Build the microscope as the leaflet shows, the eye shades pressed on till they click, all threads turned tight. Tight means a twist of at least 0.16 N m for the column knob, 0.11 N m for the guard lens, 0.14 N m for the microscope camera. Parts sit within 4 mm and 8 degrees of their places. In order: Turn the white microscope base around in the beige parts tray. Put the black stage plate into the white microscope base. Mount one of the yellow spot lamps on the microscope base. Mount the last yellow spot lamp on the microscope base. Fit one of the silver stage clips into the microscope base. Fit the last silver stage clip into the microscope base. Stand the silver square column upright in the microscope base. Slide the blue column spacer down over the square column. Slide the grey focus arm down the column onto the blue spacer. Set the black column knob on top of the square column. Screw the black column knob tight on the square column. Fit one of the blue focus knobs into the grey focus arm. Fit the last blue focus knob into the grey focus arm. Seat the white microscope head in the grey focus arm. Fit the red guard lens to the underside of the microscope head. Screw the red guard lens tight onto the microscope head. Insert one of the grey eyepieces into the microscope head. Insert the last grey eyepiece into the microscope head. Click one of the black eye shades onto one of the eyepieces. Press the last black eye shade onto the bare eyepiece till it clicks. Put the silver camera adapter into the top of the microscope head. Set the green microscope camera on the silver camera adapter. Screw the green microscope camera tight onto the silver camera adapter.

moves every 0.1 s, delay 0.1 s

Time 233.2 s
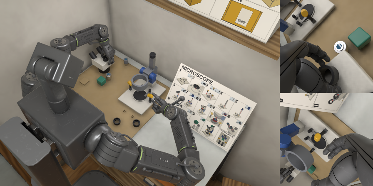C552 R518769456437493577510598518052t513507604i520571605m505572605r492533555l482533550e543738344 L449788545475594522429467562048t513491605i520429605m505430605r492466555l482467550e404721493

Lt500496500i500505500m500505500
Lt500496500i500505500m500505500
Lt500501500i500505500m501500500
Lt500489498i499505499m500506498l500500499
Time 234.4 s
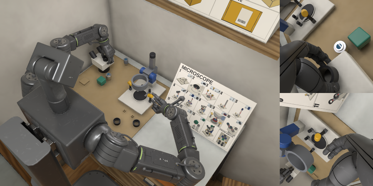C552 R518769457437493577510598518052t513507604i520571605m505572605r492533555l482533550e543738344 L449788545475594522429467562036t513485604i520436605m506436605r492466551l483467547e404721493

L501478498t503469489i498516496m499517494r500500498l500500498e496484503
L500474498i498517496r500499498e495481503
L500477497t502469490l500499498e499486503
Lt502470490e501492501
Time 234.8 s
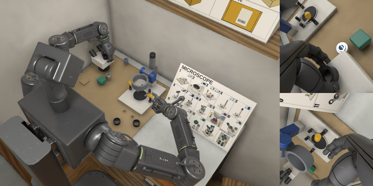C552 R518769457437493577510598517052t513507604i520571605m505572605r492533555l482533550e543738343 L449783545475595521429467563035t513484604i520436605m505436605r492466549l482467544e401717495

hold
L500495498r499499499l500499500
hold
L502493497501499501500
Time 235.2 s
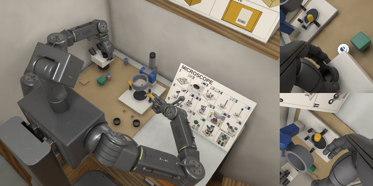C552 R518769457437493577510598517052t513507604i520571605m505572605r492533555l482533550e543738343 L449780545475595521429467563035t513484604i520436605m505436605r492465548l482466543e401715495

L511484493502493501500
L522473489502487501500
L530464484501481500500
L531461481501478500500
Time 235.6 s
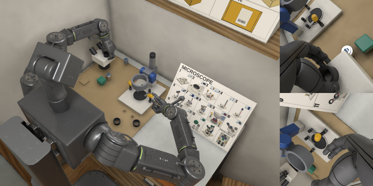C552 R517769457437493577510598517052t513507604i520571605m505572605r492533555l482533550e543738343 L452777544474594520425467558035t513484604i520436605m505436605r491465547l482465543e400713495

L530462479501477500500
L527463479501477499500e497482501
L526465478500477499500e500481501
L525466477500477499500e501482500
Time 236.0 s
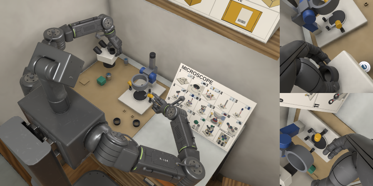C552 R518769457437493577510598518052t513507604i520571605m505572605r492533555l482533550e543738343 L462765537470594513413467536035t513484604i520436605m505436605r491465547l482465543e398707496

L525468476500477500500e504484500
L525469476500476500500e505483499
L524471476500476500500e507483499
L524473476500476500500e508483498
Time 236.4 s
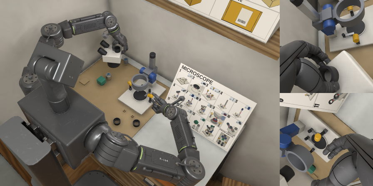C552 R518769457437493577510598518052t513507604i520571605m505572605r492533555l482533550e543738343 L471755530469595505406469511035t513484604i520436605m505436605r491465547l482465543e398702496

L523474476500477500500e510484498
L524476475500477500500e513487498
L524477475500477500500e513487497
L524479474500477500500e516488497
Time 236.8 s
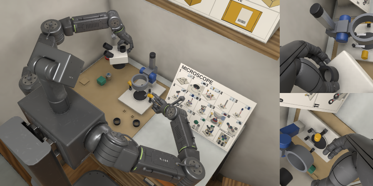C552 R518769457437493577510598518052t513507604i520571605m505572605r492533555l482533550e543738343 L479747521470595496406470484035t513484604i520436605m505436605r491465547l482465543e400696496

L525482474500477500500e519487496
L525485473500477500500e521486495
L526489473499477500500e524487494
L527492472499477500500e527488493
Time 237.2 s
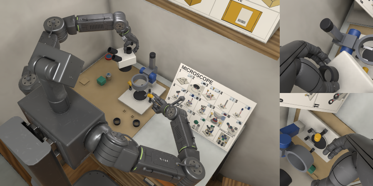C552 R518769457437493577510598518052t513507604i520571605m505572605r492533555l482533550e543738343 L488742513473596488414471459035t513484604i520436605m505436605r491465547l482465543e405692495

L529498471499476500500e531486491
L530503471500477500500e534486489
L529509473500479500500e534493489
L525511477500483500500e530500490
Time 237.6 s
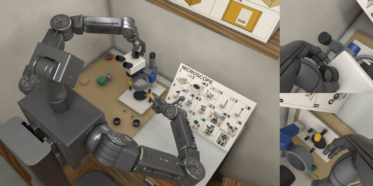C552 R518769457437493577510598518052t513507604i520571605m505572605r492533555l482533550e543738343 L498742503478596481428471437035t513484604i520436605m505436605r491465547l482465543e414687492

L516508485499489500500e521503493
Le511502496
hold
hold
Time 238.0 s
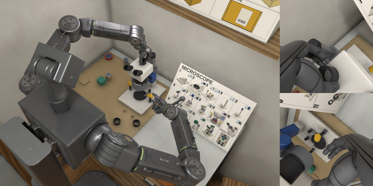C552 R518769456437492577510598518052t513507604i520571605m505572605r492533555l482533550e543738343 L505746497482596478438471427035t513484604i520436605m505436605r491465547l482465543e422687490

hold
hold
Lt501470490i499517496r500499499
L498495499
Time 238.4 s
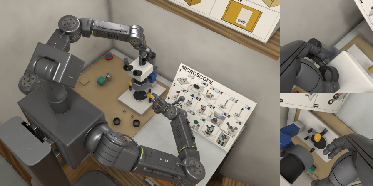C552 R518769456437493577510598518052t513507604i520571605m505572605r492533555l482533550e543738343 L505746497482596478438471427035t513484604i520436605m505436605r491465547l482465543e422687490

hold
hold
hold
hold
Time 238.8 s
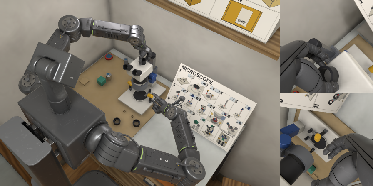C552 R518769456437493577510598518052t513507604i520571605m505572605r492533555l482533550e543738343 L505746497482596478438471427035t512484604i520436605m505436605r491464547l482465543e422687490

L498498500500499500500
L497500500500498500500
L497502500501497501500
L497503500501497501500
L498503500
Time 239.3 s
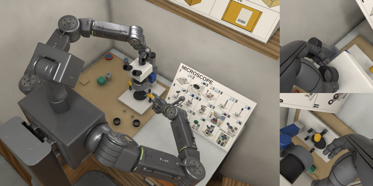C552 R518769456437493577510598518052t513507604i520571605m505572605r492533555l482533550e543738343 L504747497483596478440472425035t512484604i520436605m505436605r491464547l482465543e421687490

L498503500
L499503499
L499503499
L499503499
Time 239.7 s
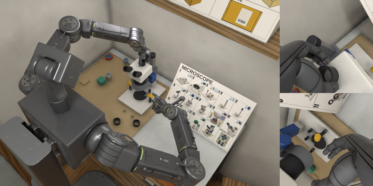C552 R518769456437493577510598518052t513507604i520571605m505572605r492533555l482533550e543738343 L504749498483596479441473424035t512484604i520436605m505436605r491464547l482465543e422688490

L498503499
L498503499t503470490
L498503499
L499503499
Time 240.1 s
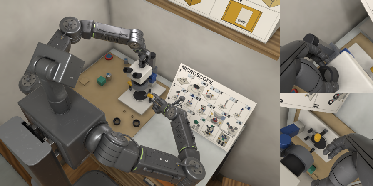C552 R518769456437493577510598518052t513507604i520571605m505572605r492533555l482533550e543738343 L504751498483596479441473424035t512484604i520436605m505436605r491464547l482465543e422689490

L499503499
L499503499
L499504500e503502499
L499504500e504500498
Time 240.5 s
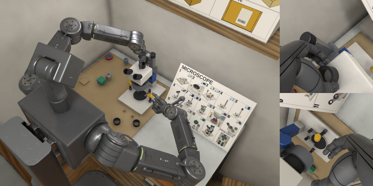C552 R518769456437493577510598518052t513507604i520571605m505572605r492533555l482533550e543738343 L504754498483596479441473424035t512484604i520436605m505436605r491464547l482465543e422691490

L499503500e503503499
L499502499e503503499
L498503499e502505500
L498503499e503502499
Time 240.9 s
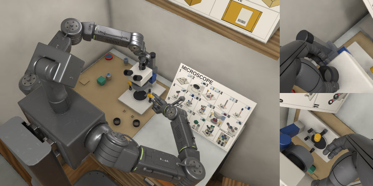C552 R518769456437493577510598518052t513507604i520571605m505572605r492533555l482533550e543738343 L505756498483596479441472424035t513484604i520436605m505436605r491464547l482465543e423691490

L499503499
L499503499
L499503499
L499503499
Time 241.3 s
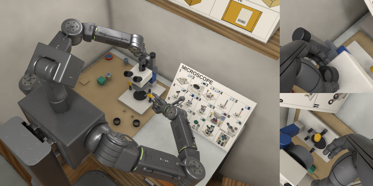C552 R518769457437493577510598518052t513507604i520571605m505572605r492533555l482533550e543738343 L505758498483596479441472424035t513484604i520436605m505436605r491464547l482465543e423692490

L499503499t504470490
L499503499
L499503499
L499503499
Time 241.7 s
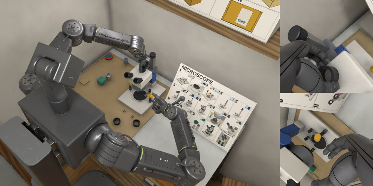C552 R518769456437493577510598518052t513507604i520571605m505572605r492533555l482533550e543738343 L505761498483596479441473424035t514484604i520436605m505436605r491464547l482465543e424693490

L498502499
hold
hold
L499501500
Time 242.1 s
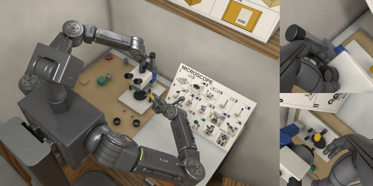C552 R518769456437493577510598518052t513507604i520571605m505572605r492533555l482533550e543738343 L505762498483596479441473424035t514484604i520436605m505436605r491464547l482465543e424694490

hold
hold
L499497500
hold
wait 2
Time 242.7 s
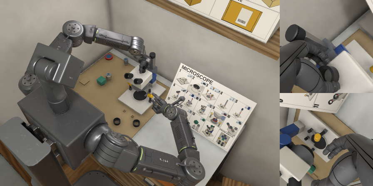C552 R518769456437493577510598518052t513507604i520571605m505572605r492533555l482533550e543738344 L505762498482596479441473424035t514484604i520436605m505437605r491464547l482465543e424694490

L499496499t501469490
hold
hold
hold
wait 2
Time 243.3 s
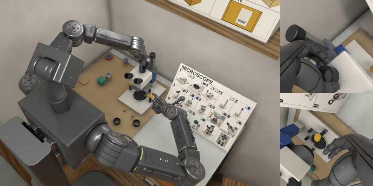C552 R518769456437493577510598518052t513507604i520571605m505572605r492533555l482533550e543738343 L505762498483596479441473424035t514484604i520436605m505436605r491464547l482465543e424694490

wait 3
L498499499500500500500t501479495i499511498m500511497
Lt500495500i500503500m500503500
Lt500501500i500499500m500499500
Lt500501500i500499500m500499500
Lt500501500i500498500m500498500
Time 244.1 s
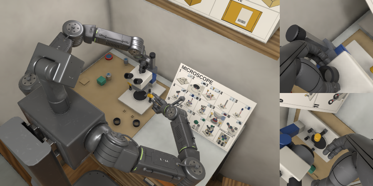C552 R518769456437493577510598518052t513507604i520571605m505572605r492533555l482533550e543738343 L505762498483596479441473424038t513486605i521435606m505435606r491464547l482465543e424694490

Lt500502500i500498500m500498500
Lt500508500i500493500m500493500r500500501l500500501
Lt499506500i500494500r500503503l500501503
Li499497500m500497500r500501504
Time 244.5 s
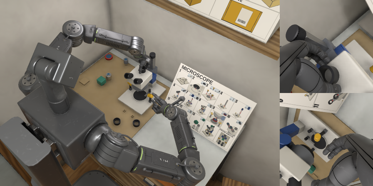C552 R518769456437493577510598518052t513507604i520571605m505572605r492533555l482533550e543738343 L505761498483596479441473424048t513491605i521430606m505430606r491464547l482465544e424694490

Lt499500500m500501500r500502504l501502504
L499497499r500499504l500500503
L499488499i500501500r500501504
L497477497501500499500r500500503l500500501
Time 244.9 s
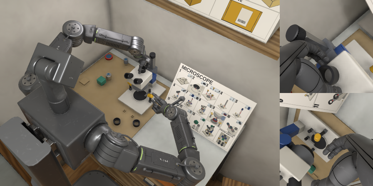C552 R518769456437493577510598518052t513507604i520571605m505572605r492533555l482533550e543738344 L505761498482596479441472424051t513492605i520429606m505429606r491466553l482467548e424694490

L493465489501502495500l500500501
L487458477502504491500r500500501
L482454463504506486500l501500501e463475506
L478457452507508482500e459476505
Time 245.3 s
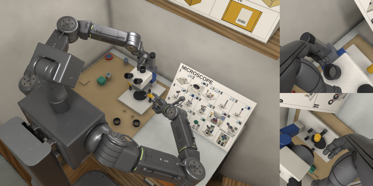C552 R518769456437492577510598518052t513507604i520571605m505572605r492533555l482533550e543738343 L503750493488597481437478425050t512492605i520429606m505430606r492466555l481466549e419689491

L476468443509510478500
L475483438511511477500l500501501
L477501441512511478500
L480516447513510480500
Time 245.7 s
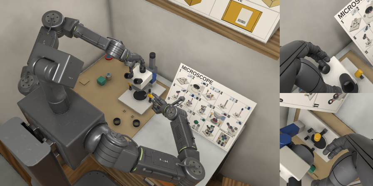C552 R518769456437493577510598518052t513507604i520571605m505572605r492533555l482533550e543738344 L495740475512599493427504432050t512492605i520429606m505430606r492466555l482467550e405683493

L484531456513509483500e504529506
L486541464513508486500e513537504
L488551473513508489500e516546502
Re500500501 L489558482513507491500e515550501
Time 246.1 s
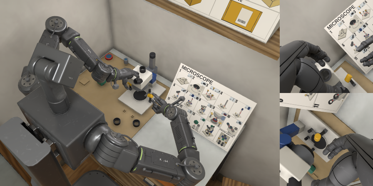C552 R518769456437493577510598518052t513507604i520571605m505572605r492533555l482533550e543738344 L491750461531595506423529442050t512492605i520429606m505430606r492466555l482468550e405692495

L491561494513506495500e512548498
L493559503511504497500e502547498
L495549509509503500500e492543498
L496535510506502501500e489534497
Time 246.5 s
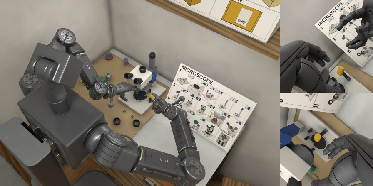C552 R518769456437493577510598518052t513507604i520571605m505572605r492533555l482533550e543738344 L488771460538591517422541452050t512492605i520429606m505430606r492466555l482468550e409708495

L497519508e491519498
Le495508499
hold
hold
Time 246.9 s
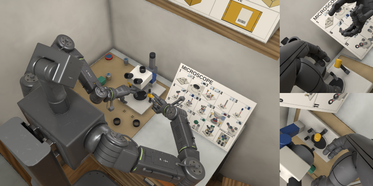C552 R518769456437493577510598518052t513507604i520571605m505572605r492533555l482533550e543738344 L488778462537591521421542455050t512492605i520429606m505430606r492466555l482468550e406717494

hold
hold
hold
L500499500
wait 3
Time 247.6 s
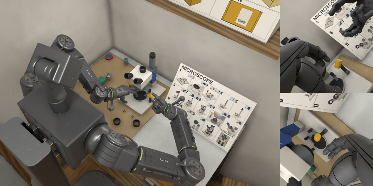C552 R518769456437493577510598518052t513507604i520571605m505572605r492533555l482533550e543738344 L488778462537591521421542455050t512492605i520429606m505430606r492466555l482468550e406717494

hold
B498505493
B495515478
B491529459
B489540445
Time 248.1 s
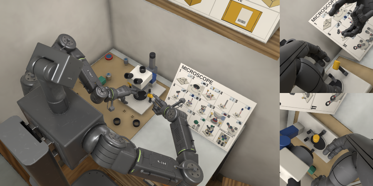C552 R518769454440492579510598517052t513507604i520571605m505572605r492533555l482533550e540738342 L489778461537591519419542458050t512492605i520429606m505430606r492466555l482468550e407717495

B487546438
R497499501500500500500 B487545438
R500500500 L501501500 B488539446
B492528461
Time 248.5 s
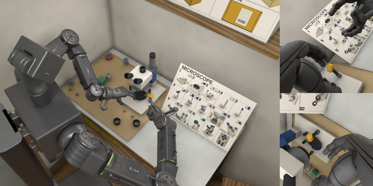C552 R512769445454493589514598515052t513507604i520571605m505572605r492533555l482533550e517738331 L484778458541591512414542473050t512492605i520429606m505430606r492466555l482468550e411717504

B496514480
hold
hold
L500499498501500500500
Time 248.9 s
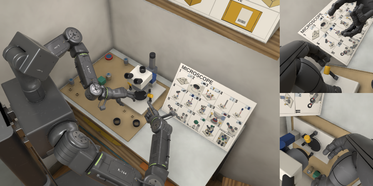C552 R512769443459492591514598514052t513507604i520571605m505572605r492533555l482533550e506738327 L485778456541591510412542477050t512492605i520429606m505430606r492466555l482468550e414717508

hold
hold
hold
hold
